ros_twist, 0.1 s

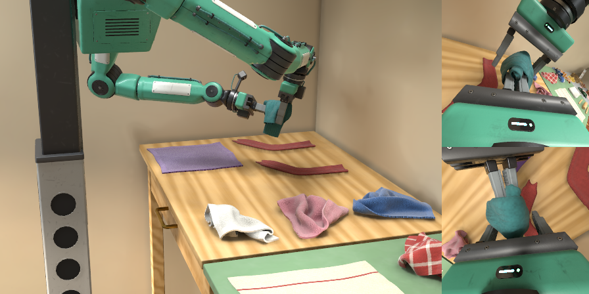R 572 122 324, -21 11 -97, 54 84 -2, 73. L 551 131 339, 82 -53 -21, -41 -81 43, 6. Base. Camera -136 -1748 846, 25 92 -30, 97 -26 0

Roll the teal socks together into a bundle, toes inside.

right_twist: {linear: {x: -0.010, y: 0.006, z: 0.000}, angular: {x: 0.00, y: -0.03, z: 0.00}}
right_gripper: {position: 0.073}
left_twist: {linear: {x: 0.000, y: 0.000, z: 0.000}, angular: {x: 0.45, y: -0.27, z: -0.11}}
left_gripper: {position: 0.005}
cmd_vel: {linear: {x: 0.000, y: 0.000}, angular: {z: 0.00}}
